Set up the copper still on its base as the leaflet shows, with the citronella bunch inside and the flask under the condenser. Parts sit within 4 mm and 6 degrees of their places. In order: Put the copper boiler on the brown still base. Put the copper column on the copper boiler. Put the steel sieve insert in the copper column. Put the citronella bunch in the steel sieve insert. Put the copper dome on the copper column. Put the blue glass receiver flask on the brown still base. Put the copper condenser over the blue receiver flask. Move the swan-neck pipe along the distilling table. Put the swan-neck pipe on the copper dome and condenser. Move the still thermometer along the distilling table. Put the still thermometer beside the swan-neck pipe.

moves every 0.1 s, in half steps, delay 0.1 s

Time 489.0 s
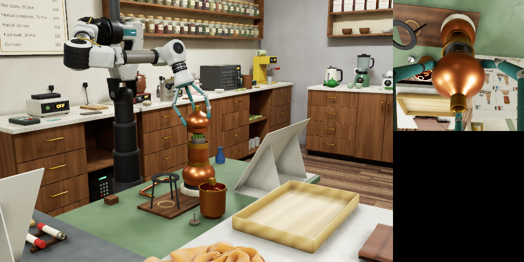C511 R496563628531593482586481548094t500447699i546528699m453528699e388496609

R501544504
R499548504
R499544504
R499536504
R498528502
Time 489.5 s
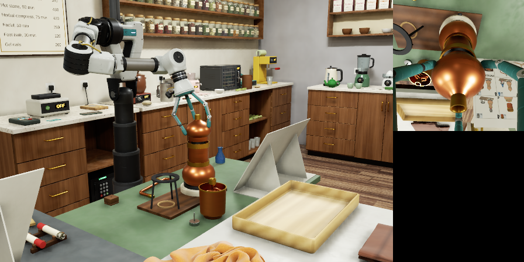C511 R496572628531593482586481548094t500447699i546528699m453528699e388501610

R499522504
R499520504
hold
hold
hold
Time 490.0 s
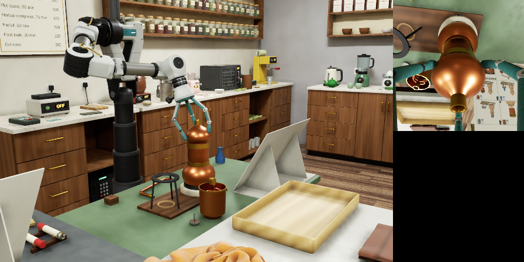C511 R496576628531593482586481548094t500447699i546528699m453528699e387503611

R498498502
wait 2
Rt500515499i481487498m520486498
Rt500499500i500500501m500500501
R500496502i501500500m499500500
R500492502t500499500i501501500m499501500
R500476502t500499500i501500499m499500499
R499456504t500498500i501501500m498501500
R499430504t500493500i505502500m495502500e498464488
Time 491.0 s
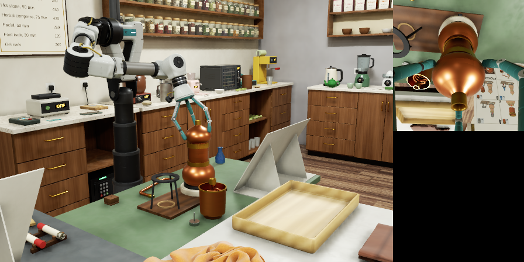C511 R496574628531593482586481548101t500444699i549529699m451529699e387502611

R501412504m497502500
R501404504t500497501i503501500m498501500
R501406504
R499418504
R499434504
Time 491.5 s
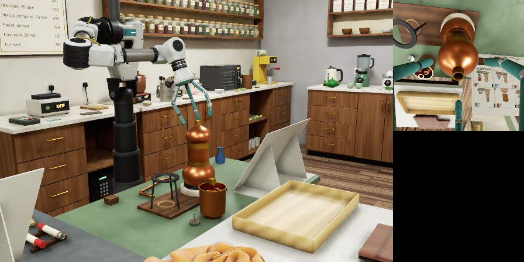C511 R496556628531593482586481548110t500439700i553531699m447531700e388494608

R499458504
R500476502
hold
hold
Ri500499500
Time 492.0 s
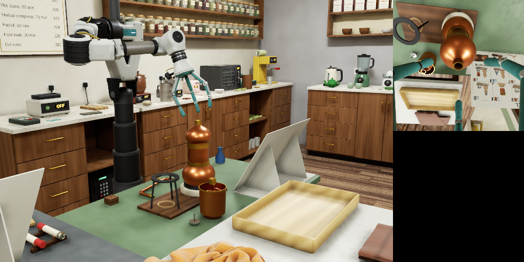C511 R496551628531593482586481548110t500439700i553531699m447531700e389491608

hold
R503504516t500505500i495497500m505497500
R508516537504502499500t500511500i490495500m509494500
R516532566506502499500t500512500i489494500m510494500
R523544591508504498500t500512500i490494500m510494500e542532516
R529554608510504498500t500512500i490494500m510494500e552540522
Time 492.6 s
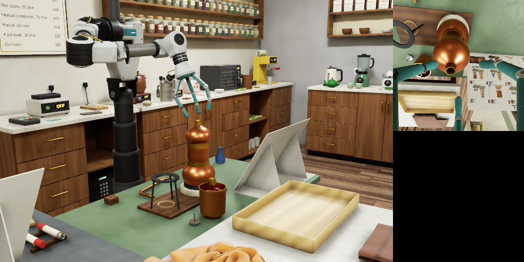C511 R498556636531594484586479547084t500452700i542524699m458525700e393495609

R534558620510506498500t500512500i490494500m510494500e561546528
R534562624512506498500t500512500i490494500m510494500
R535562625512506498500t500501500i495497500m505497500
R533564626512506498500t500509498i490494498m511494498
R533564626510506498500t500503500i498499500m502499500
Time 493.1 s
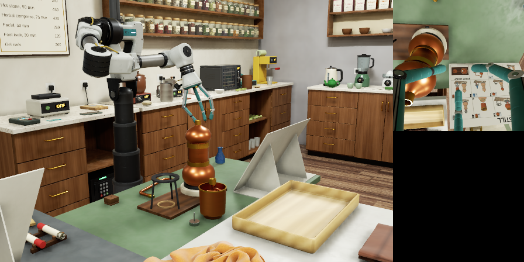C511 R505569660531594490588475541055t500465699i529517699m471517699e406505617

R533564626510506498500t500505500i497498500m503498500
R533566626512506498500t500508499i489494498m511494498
R533564626512506498500t500501500i499499500m501499500e554556560
R532564624512506498500e552554563
R533564626512506498500e551554569
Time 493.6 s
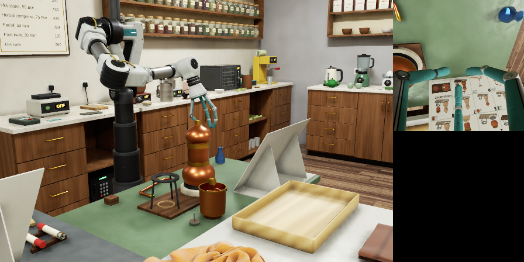C511 R511582685532595496589471535042t500472699i524513699m477513699e419517629

R533564626512506498500e546556574
R533564626512506498500t500499500e543554577
R533564626511506496500
R533564626511504496500
R533564626511504496500
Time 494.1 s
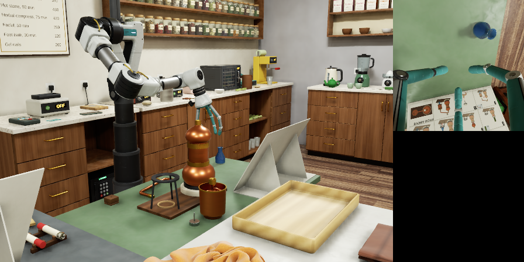C511 R518596711533594502590468529046t500470699i526514699m474514699e429529646

R534562622512506498500
R531560618510506498500e531538589
R526552605510506498500e527530580
R523542587
R515532562506502499500
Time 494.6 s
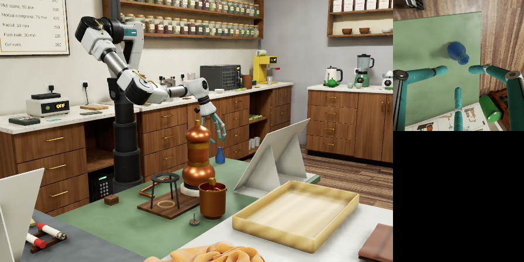C511 R524607733534594507591465523046t500470699i526514699m474514699e435536664

hold
R503506516
hold
hold
R500518502500502498500
